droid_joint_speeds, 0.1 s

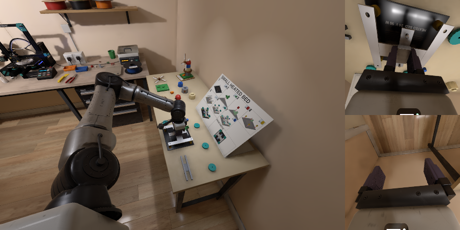R joints 68 38 -78 134 77 -100 92, 351 -121 937, 0 0 -100, -1 100 0, 94. L joints 47 91 -71 111 82 -67 19, 354 525 855, 1 -1 -100, 5 100 -1, 26. Torso joints 390. Base. Head 73 45. Camera 184 78 1463, 21 68 -70, 96 -29 0

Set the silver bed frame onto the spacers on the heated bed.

[0.00, 0.00, 0.00, 0.00, 0.00, 0.00, 0.00, 0.00, -0.03, -0.02, -0.02, -0.02, -0.03, 0.05, 0.01, 1.00, 0.000, 0.000, 0.000, 0.00, 0.00, 0.00]
